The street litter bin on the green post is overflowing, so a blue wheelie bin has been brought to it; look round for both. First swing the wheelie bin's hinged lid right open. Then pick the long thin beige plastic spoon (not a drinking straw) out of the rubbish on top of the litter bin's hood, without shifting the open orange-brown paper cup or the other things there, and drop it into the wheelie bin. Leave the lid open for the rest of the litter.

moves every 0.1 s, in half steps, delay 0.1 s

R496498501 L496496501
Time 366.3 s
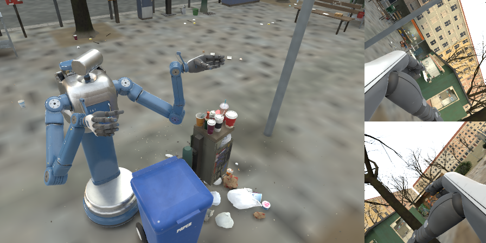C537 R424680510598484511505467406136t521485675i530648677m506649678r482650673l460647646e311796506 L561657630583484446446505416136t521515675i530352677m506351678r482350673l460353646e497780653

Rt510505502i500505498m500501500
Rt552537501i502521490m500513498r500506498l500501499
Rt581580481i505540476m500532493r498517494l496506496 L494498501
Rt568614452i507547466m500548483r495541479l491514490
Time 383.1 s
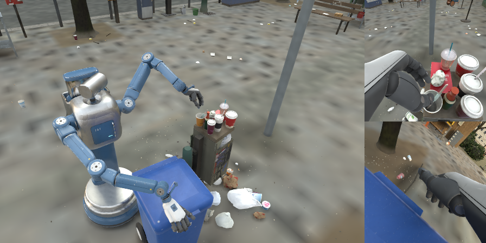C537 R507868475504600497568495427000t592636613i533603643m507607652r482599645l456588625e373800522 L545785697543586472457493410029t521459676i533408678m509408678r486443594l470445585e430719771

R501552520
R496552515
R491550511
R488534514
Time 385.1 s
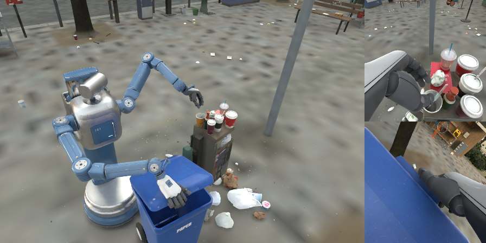C537 R498823492506600495579492439000t591636613i532603644m507607652r482599645l456588625e357778505 L545785697543586472457493410029t521459676i533408678m509408678r486443594l470445585e430719771

R467390539500476498500e475456483
R464392543500476498500i500498498e474454485 Le511498494
R462392548502476498500t501499501e478456487
R459396552502474498500
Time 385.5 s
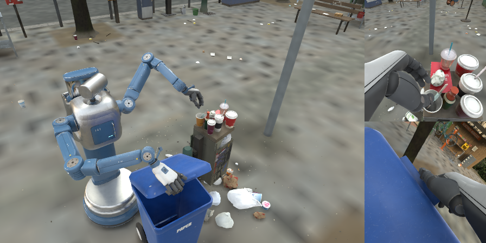C537 R491802500508600495588491453000t590637612i532602644m507607652r482599645l456588625e350769500 L545785697543586472457493410029t521459676i533408678m509408678r486443594l470445585e430718771

R457402554500474498500t502498501
R455404557500476500500
R454406563500476500500
R453410567502476498500i501498498e479464495
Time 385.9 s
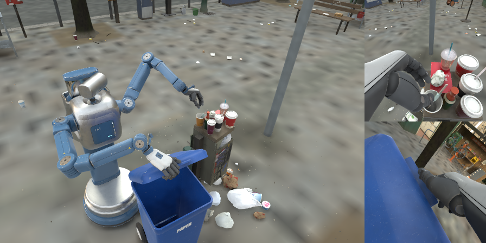C537 R483783512510599496595489469000t592635613i532603643m507607652r482599645l456588625e344762498 L545785697543586472457493410029t521459676i533408678m509408678r486443594l470445585e430718771

R449414570502476498500t499500500
R447420572502476498500
R446424576502474498500
R446428578502474498500
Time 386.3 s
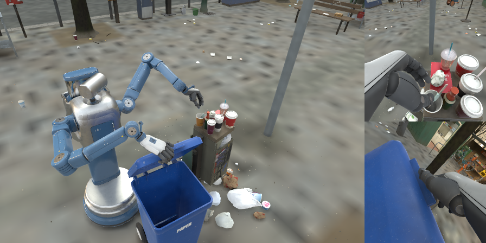C537 R473767527513599497598487486000t591635613i533602643m507607652r482599645l456588625e339756496 L545785697543586472457493410029t521459676i533408678m509408678r486443594l470445585e430719771

R445432582502476500500i499499499
R443438585502476500500i499499500e492476501
R441446587502476500500
R440452589502476498500
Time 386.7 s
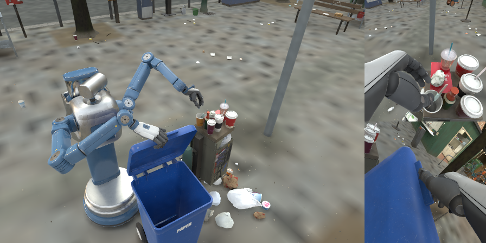C537 R462754544514599499599486504000t591635613i532602643m507607652r482599645l456588625e336751496 L545785697543586472457493410029t521459676i533408678m509408678r486443594l470445585e431718771

R438460593504474497500i500499500
R439468595504474499500
R437476596502474500500e505494503
R437482598502474500500e507492505
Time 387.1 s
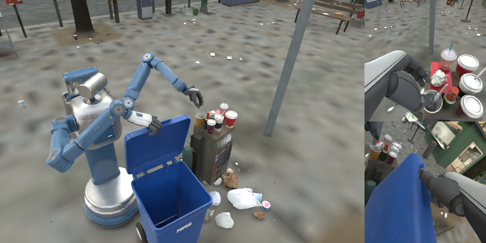C537 R450747564516599503596483521000t591635613i532602642m507607652r482599645l456588625e336749496 L545785697543586472457493410029t521459676i533408678m509408678r486443594l470445585e431718771

R437488600502474500500i500500501
R437494600502474500500
R439500597502476500500
R441504597502476502500i501500502
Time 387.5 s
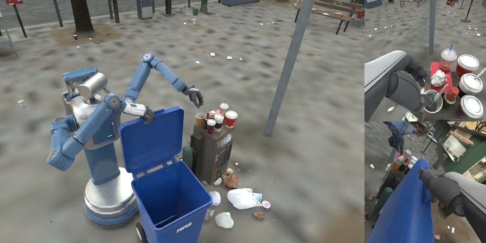C537 R438744585518598506591481537000t591635613i532603642m507607652r482599645l456588625e337749497 L545785697543586472457493410029t521459676i533408678m509408678r486443594l470445585e431718770

R443510595502476502500
R446514590502476502500i500500503
R449518584502478502500i500500503e526508511
R456520575502480502500e526506513
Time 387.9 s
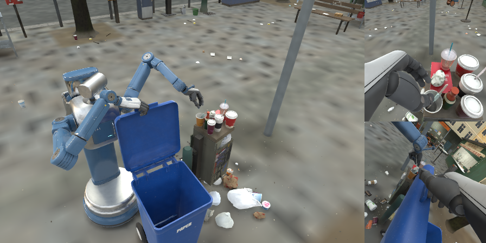C537 R426745603518598510583480552000t591635613i532602642m507607652r482599645l456588625e342749499 L545785697543586472457493410029t521459676i533408678m509408678r486443594l470445585e431718770

R461522566502482502500i500501504
R466524557502484502500
R469524553502486502500e519506509
R476518542500488502500e507488507
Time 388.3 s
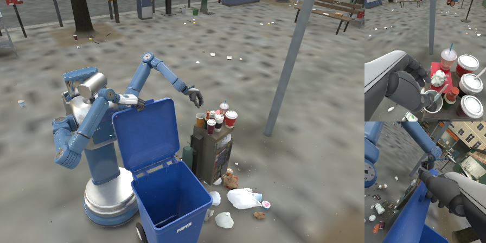C537 R419748617517598513576479561000t591635613i532602642m507607652r482599645l456588625e345749501 L545785697543586472457493410029t521459676i533408678m509408678r486443594l470445585e431718770

R485502524500490502500i500502504e497474506
R495482507i500502504e492474503
R503462490502500502500i500502502
R500454470502506500500i500500499
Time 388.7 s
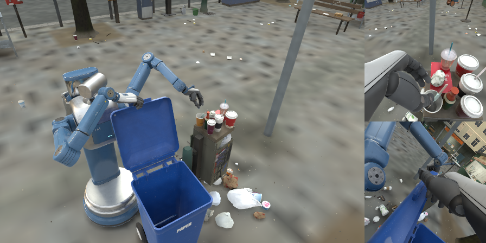C537 R417745619516598513574479564000t591635613i532604647m507607652r482599645l456588625e344744502 L545785697543586472457493410029t521459676i533408678m509408678r486443594l470445585e431719770

R491460447500512500500i500499497
R480470426500520500500e458508476
R473478405500526500500
R471482393500528500500
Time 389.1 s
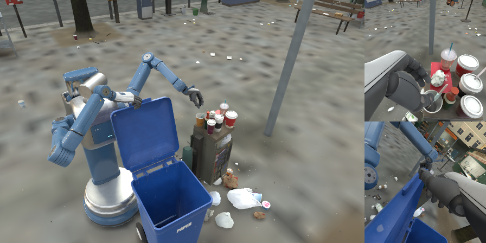C537 R415739605518598512581479554000t591635613i533603644m507607652r482599645l456588625e334744497 L545785697543586472457493410029t521459676i533408678m509408678r486443594l470445585e431718770

R470482389498528500500
R469482391498528502500
R471482397498528502500
R475484409498526500500
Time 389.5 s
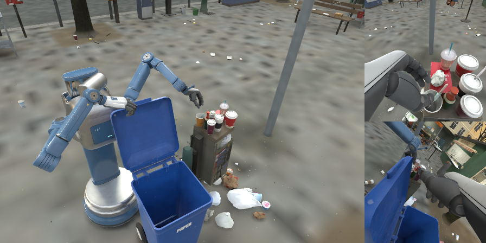C537 R409735582519598509591479537000t591635613i533603644m507607652r482599645l456588625e317746491 L545785697543586472457493410029t521459676i533408678m509408678r486443594l470445585e431718770

R478486426498520500500
R483490450498514500500
R491496477
R497498494
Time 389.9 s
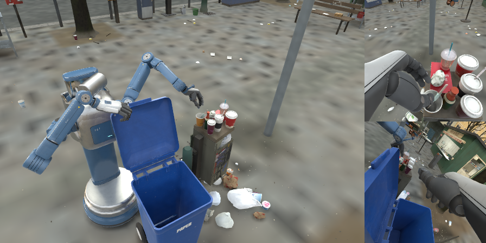C537 R407734570520598507594478527000t591635613i532603644m507607652r482599645l456588625e308746489 L545785697543586472457493410029t521459676i533408678m509408678r486443594l470445585e431719771

hold
hold
hold
hold
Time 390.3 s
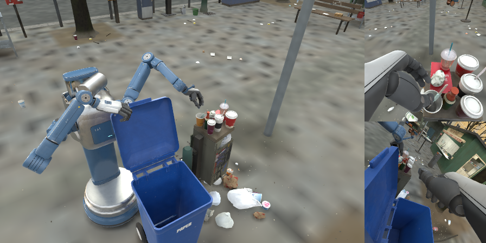C537 R407734571520598506594479527000t591635613i532603644m507607652r482599645l456588625e308746489 L545785697543586472457493410029t521459676i533408678m509408678r486443594l470445585e431719770

R494500497
hold
hold
hold
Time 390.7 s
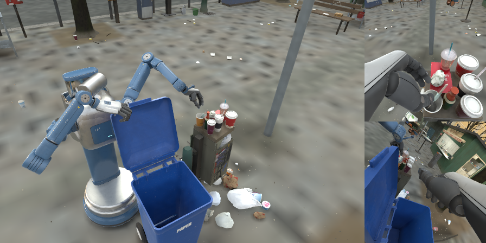C537 R407734570520598506594479527000t591635613i532603644m507607652r482599645l456588625e308746489 L545785697543586472457493410029t521459676i533408678m509408678r486443594l470445585e431718770

hold
R496496501 L496498501
R494494501
R494492501e500490500 Le510494497
R496490501e500488500
R496486501e502488500
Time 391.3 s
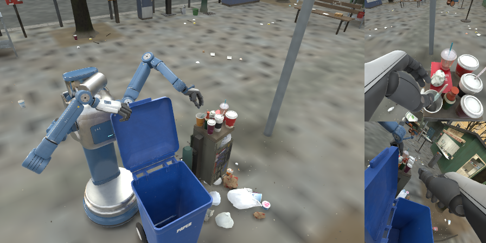C537 R406732570520598506594479527000t591635613i532603644m507607652r482599645l456588625e307744489 L545785697543586472457493410029t521459676i533408678m509408678r486443594l470445585e431717771

R496486501e504488501 Le510490497
R496482501e504484501 Le512488496
R496478501e504480501 Le512484498
R496476501e502478500 Le514484498
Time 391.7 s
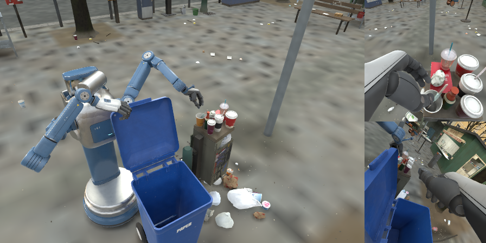C537 R406729570520598506594479527000t591635613i532603644m507607652r482599645l456588625e307741489 L545785697543586472457493410029t521459676i533408678m509408678r486443594l470445585e432715771

R496474501e502476500 L496498501e514482496
R496474501e504476501 Le514480496
R496470501e504474501 Le514478496
R496468501e504470499 Le516476498
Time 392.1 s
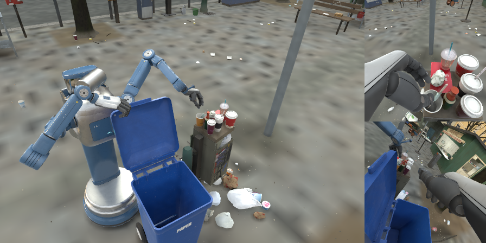C537 R407724570520598506594479527000t591635613i532603644m507607652r482599645l456588625e307736489 L545785697543586472457493410029t521459676i533408678m509408678r486443594l470445585e433711771

R496466501e504468499 Le518474498
R496464501e504466499 Le518474496
R496464501e502466502 Le518474496
R496462501e502462502 L496498501e520472495
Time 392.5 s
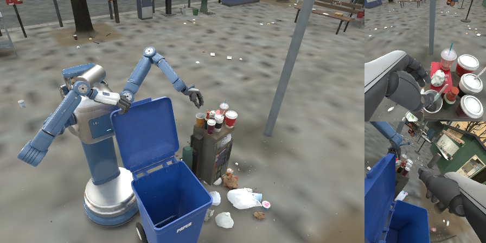C537 R407717570520598506594479527000t591635613i532603644m507607652r482599645l456588625e307729489 L545785697543586472457493410029t521459676i533408678m509408678r486443594l470445585e435705771

R496458501e504460499 Le522470495
R494456501e504460499 Le523468495
R494456501e504458501 Le523468495
R496456501e504456501 Le523468495
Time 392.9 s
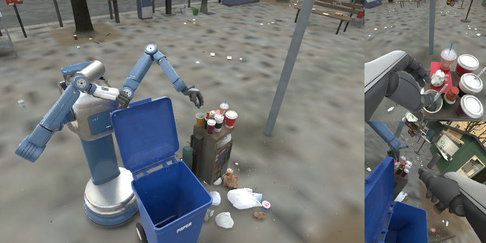C537 R406708570520598506594479527000t591635613i532603644m507607652r482599645l456588625e307720489 L545785697543586472456493410029t521459676i533408678m509408678r486443594l470445585e438698770

R496454501e504456501 Le525470494
R496452501e504454501 Le525468492
R496450501e504454501 Le527468492
R496450501e504454501 Le527470492
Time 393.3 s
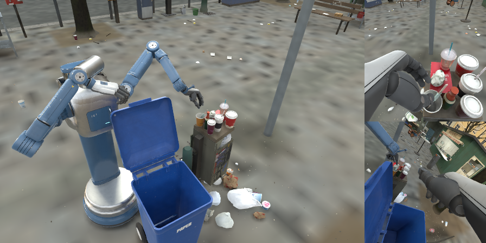C537 R407699570520598506594479527000t591635613i532603644m507607652r482599645l456588625e307711489 L545785697543586472456493410029t521459676i533408678m509408678r486443594l470445585e442691770

R496450501e506454501 L496498501e527472492
R494450501e506454501 Le527472492
R494448501e504452501 Le529472492
R496448501e504450501 Le529472492
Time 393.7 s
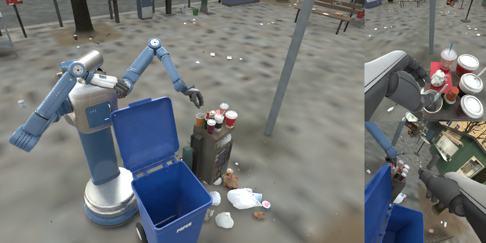C537 R406688570520598506594479527000t591635613i532603644m507607652r482599645l456588625e307701489 L545785697543586472456493410029t521459676i533408678m509408678r486443594l470445585e446684769

R496448501e506450501 L496496501e529472492
R496448501e506452501 Le529472490
R494450501e506454501 Le529474490
R496452501e504454501 L496496501500498500500e529476490
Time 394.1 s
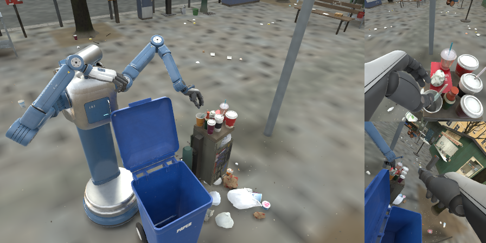C537 R407678570520598506594479527000t591635613i532603644m507607652r482599645l456588625e308691489 L545785697543586472456493410029t521459676i533408678m509408678r486443594l470445585e451678768

R496454501e504456501 Le529476490
R496454501e506456501 Le529478490
R494454501e506456501 Le527478490
R494454503e504458501 Le527478490
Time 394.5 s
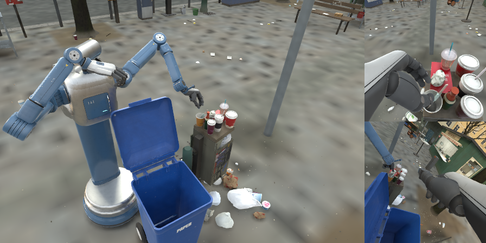C537 R407669570520598506594479527000t591635613i532603644m507607652r482599645l456588625e308682489 L545785697544586472457493410029t521459676i533408678m509408678r486443594l470445585e455672766

R494458501e504460501 Le527480490
R496456501e506458499 Le527480490
R496456501e504456499 Le529480490
R496454501e504454499 Le529478488
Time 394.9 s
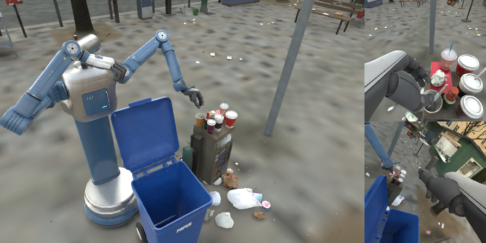C537 R407660570520598506594479527000t591635613i532603644m507607652r482599645l456588625e307673489 L545785697543586472457493410029t521459676i533408678m509408678r486443594l470445585e460667765

R494456501e504456499 Le529480488
R494456501e504458499 Le527482490
R494458501e504458499 Le525488492
R494460501e504462499 Le520496497
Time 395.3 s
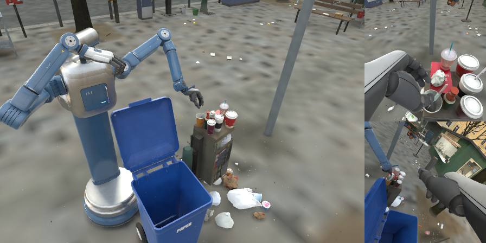C537 R407651570520598506594479527000t591635613i532603644m507607652r482599645l456588625e307663489 L545785697543586472457493410029t521459676i533408678m509408678r486443594l470445585e464663763

R494462501e504464501 L496496501e514504500
R496464501e506468501 Le510506503
R496466501e506468501 Le508506503
R496468501e506470501 Le510506503
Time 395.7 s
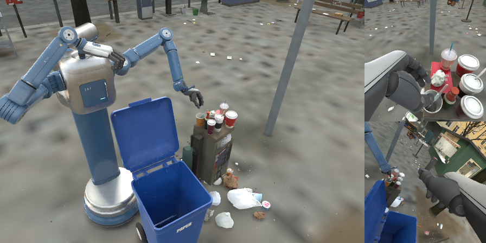C537 R407644570520598506594479527000t591635613i532603644m507607652r482599645l456588625e307656489 L545785697543586472457493410029t521459676i533408678m509408678r486443594l470445585e466663764

R494470501e506472501 Le508506501
R494472501e506474501 Le508504499
R494474501e506476501 Le508504499
R494476501e506478501 L498494500e506502499
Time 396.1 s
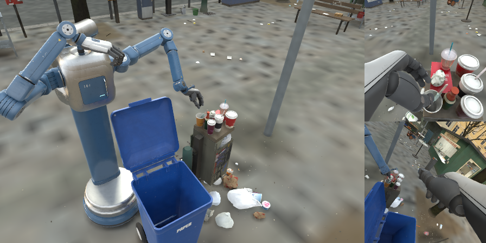C537 R407639570520598506594479527000t591635613i532603644m507607652r482599645l456588625e307651489 L545785697543586472457493410029t521459676i533408678m509408678r486443594l470445585e467663764

R494478501e506482501 Le506502499
R496482501e506484501 Le506504499
R496484501e506486501
R496486501e506488501
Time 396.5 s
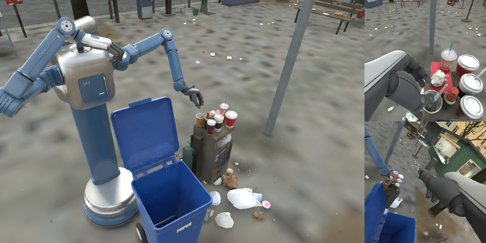C537 R407635570520598506594479527000t591635613i532603644m507607652r482599645l456588625e307647489 L545785697544586472457493410029t521459676i533408678m509408678r486443594l470445585e467663765

R494488501
hold
R494494501
hold
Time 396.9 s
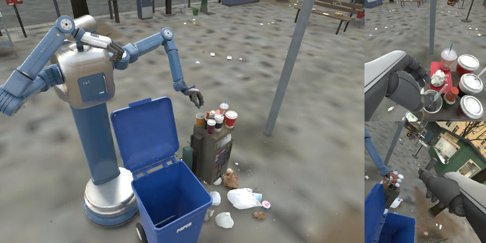C537 R407634570520598506594479527000t591635613i532603644m507607652r482599645l456588625e307646489 L545785697543586472457493410029t521459676i533408678m509408678r486443594l470445585e468663764

hold
hold
L514508496e513518492
L531520488e526528482
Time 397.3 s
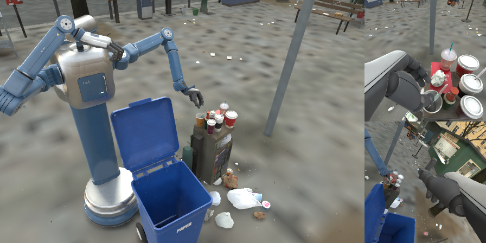C537 R406634570520598506594479527000t591635613i532603644m507607652r482599645l456588625e307646489 L546786697543586473457493410029t521459676i533408678m509408678r486443594l470445585e468664764

L538528483e535532473
L532530485500498500500e533532473
L527528488e527536476
L520526487e524530481
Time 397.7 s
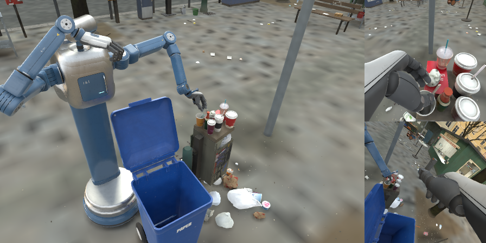C537 R407634570520598506594479527000t591635613i532603644m507607652r482599645l456588625e307646489 L554793694544586473458493410029t521459676i533408678m509408678r486443594l470445585e474670760

L514528488e524534481
L515524490e523526479
L507514493e518518483
L500504498e511508490
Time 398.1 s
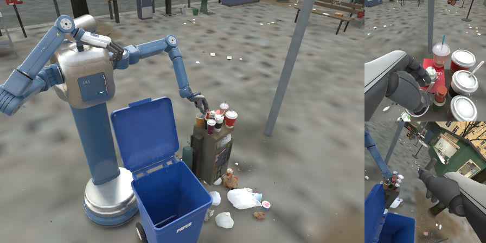C537 R406634570520598506594479527000t591635613i532603644m507607652r482599645l456588625e307646489 L558798691543586472457493410029t521459676i533408678m509408678r486443594l470445585e477675757

R496498501 Le506502497
hold
hold
L498496500
L500498502t500499500i500501500m500501500
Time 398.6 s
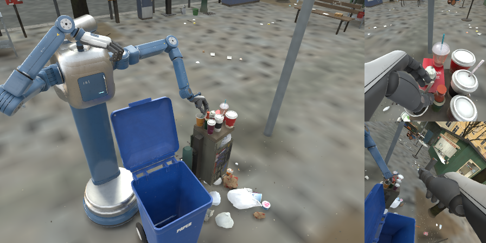C537 R407634570520598506594479527000t591635613i532603644m507607652r482599645l456588625e307646489 L558798691544586473458493410029t521459676i533408678m509408678r486443594l470445585e477675757

Lt500495500i500504500m500504500
Li500505500
Lt500496500i500505500m500504500
Lt500496500i500505500m500504500
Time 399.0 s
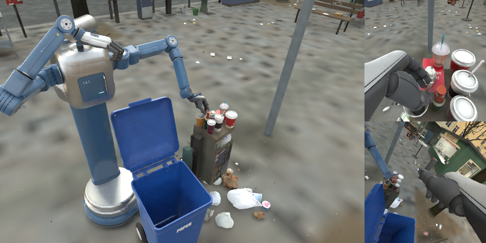C537 R407634570520598506594479527000t591635613i532603644m507607652r482599645l456588625e307646489 L558799691544586473458493410020t521454676i533413678m509413678r486443594l470445585e477675756

Li500505500m500504500
Lt500496500i500505500m500504500
Lt500496500i500505500m500504500
Lt500496500i500505500m500504500
